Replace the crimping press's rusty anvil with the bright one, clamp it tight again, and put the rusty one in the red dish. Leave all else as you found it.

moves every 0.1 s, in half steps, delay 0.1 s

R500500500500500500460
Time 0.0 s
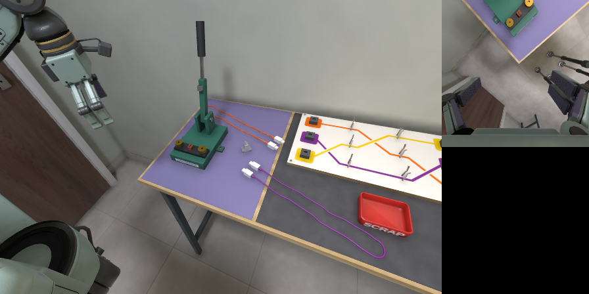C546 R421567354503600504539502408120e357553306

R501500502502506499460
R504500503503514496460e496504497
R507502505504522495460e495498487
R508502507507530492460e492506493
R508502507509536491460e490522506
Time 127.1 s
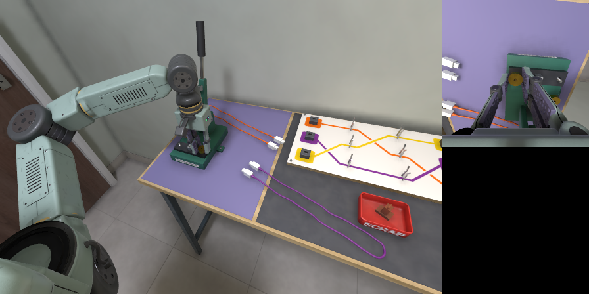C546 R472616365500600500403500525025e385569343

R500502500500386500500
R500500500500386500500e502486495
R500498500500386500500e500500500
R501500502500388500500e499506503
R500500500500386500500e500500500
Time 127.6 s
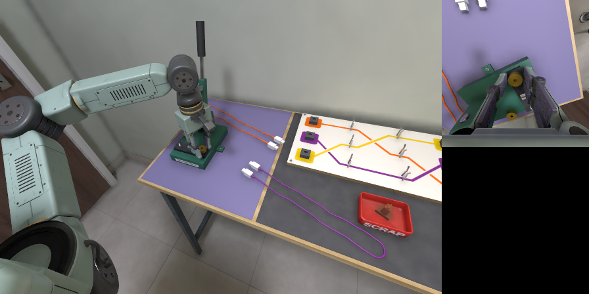C546 R472616365500600500423500437033e385562341

R500500500500386500500e498504501
R500500500500388500500e499498498
R500500500500390500500e498504501
R500500500500388500500e500500500
R500500500500386500500e498504501
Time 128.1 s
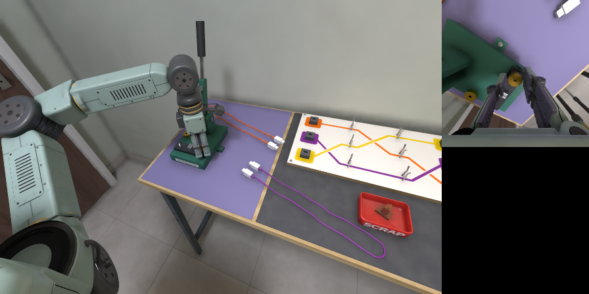C546 R472616365500600500516500401033e385563341

R500500500500386500500
R500500500500388500500e500500500
R500498500501388502500e500498500
R500500500500388500500e499506503
R500500500500388500500e499496498
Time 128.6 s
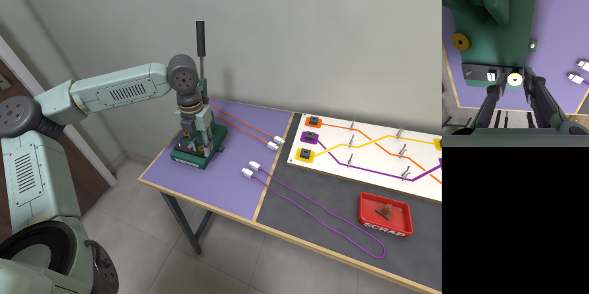C546 R472616365500600500597500475033e385562341

R500500500500390500500e498504501
R500500500500388500500e502498499
R500500500500388500500e501506502
R498500501500404500467e500502500
R500500500500480500500
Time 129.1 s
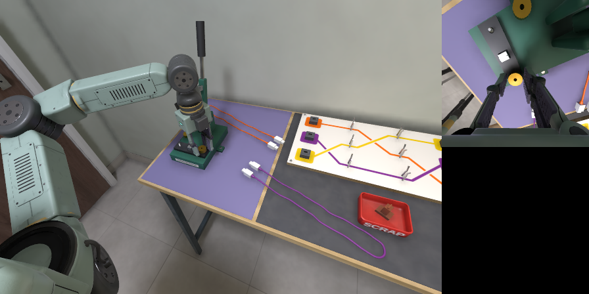C546 R472616365500600500570500571033e385563341

R500500500500564500500
R500500500500604500500
R500502500500614500500e504544519
R500502500501614502500
R502500499501612502500e503510505
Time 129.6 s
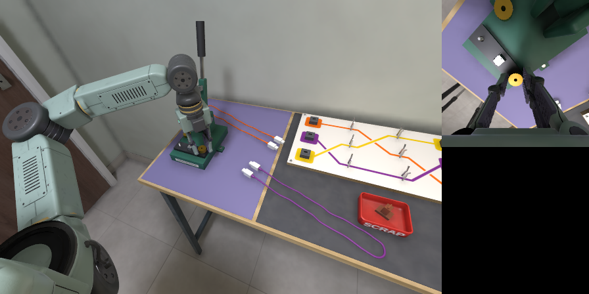C546 R472616365500600500594500533026e385570343

R500500500500612500500
R500500500500614500500e499498498
R500500500500610500500e499496498
R502500499500614500500e500500500
R502500499500612500500e502494499
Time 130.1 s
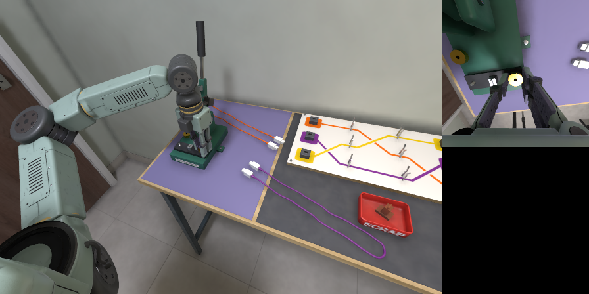C546 R472616365500600500576500435025e386572344

R500500500500612500500
R500502500500612500500e502496499
R500502500500614500500
R500502500500614500500e502496499
R500502500501616502500e502494499
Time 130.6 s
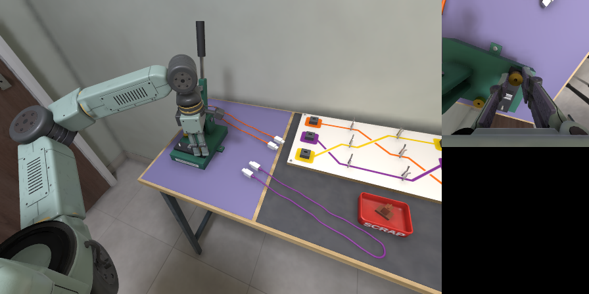C546 R472616365500600500493500400025e386572344

R500502500501612502500e504502503
R500502500500614500500e502496499
R500502500498614501500
R500502500498612501500e502496499
R500502500500612500500e502496499
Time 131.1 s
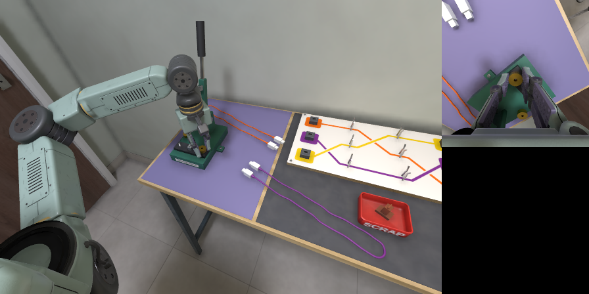C546 R472616365500600500406500467025e386572344

R500502500501614502500e500498500
R500502500501612502500e503498501
R500502500500606500500
R500502500500568500500
hold
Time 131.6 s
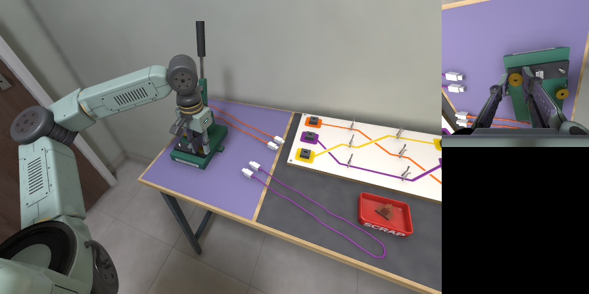C546 R472616365500600500417500556025e386572345

hold
hold
R500502500500454500510
R500502500500406500508
R500500500500388500500
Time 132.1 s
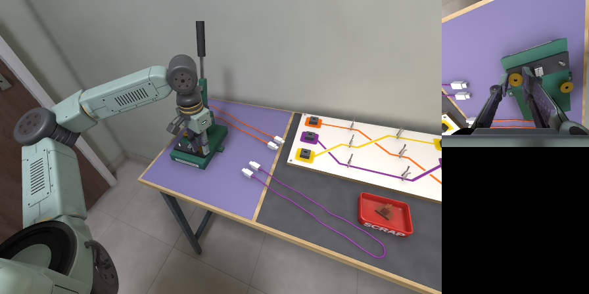C546 R472616365500600500421500562025e386573345

R500498500500386500500
R500498500500388500500e501452481
R500500500500388500500e500472488
R500500500500386500500e500488496
R498500501500386500500e498502501
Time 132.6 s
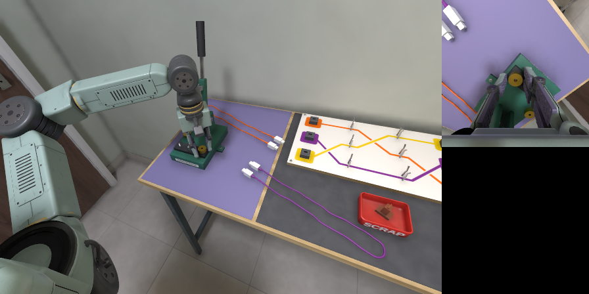C546 R472616365500600500404500474033e385563341

R498500501500388500500e500500500
R500500500500390500500e500502500
R500500500500388500500e500500500
R500500500502388499500e501504502
R500500500502388499500e500500500
